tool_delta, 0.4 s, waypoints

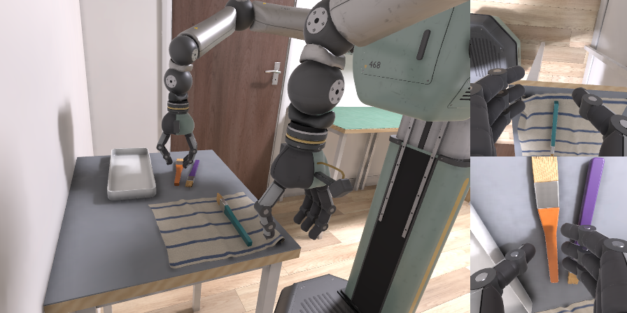R -142 336 799, 2 100 0, 99 -2 11, 30, tips 0 -25 145, 23 23 147, 0 22 146, -23 23 147. L 118 277 410, 0 100 0, -92 0 -38, 55, tips 0 37 145, 23 -36 146, 0 -36 146, -23 -36 146. Base. Camera 380, 3 36 93, 100 -9 0

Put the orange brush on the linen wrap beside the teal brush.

R501502528500500499499t500501499i500500500m500500500r500500500 L500500500500500500501t500500500i500499500m500499500r500499500 B500500500
